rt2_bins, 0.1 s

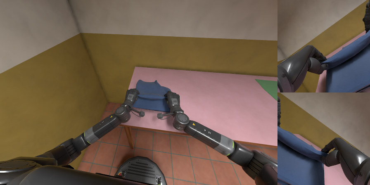R 536 -118 911, 72 14 -68, 67 8 73, 4, tips 15 36 124, 22 53 127, 5 56 126, -13 49 122, -27 49 109. L 534 90 908, 72 -13 -68, -68 7 -73, 1, tips 17 -34 124, 22 -51 126, 2 -50 125, -12 -45 121, -28 -49 110. Base. Head 9 46. Camera 80 11 1419, 67 10 -73, 15 -99 0

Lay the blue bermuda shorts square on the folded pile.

0 124 128 126 128 127 127 255 128 128 128 128 128 128 128 128 128 128 128 128 128 128 128 124 128 126 128 127 129 254 128 128 128 128 128 128 128 128 128 128 128 128 128 128 128 128 128 128 128 128
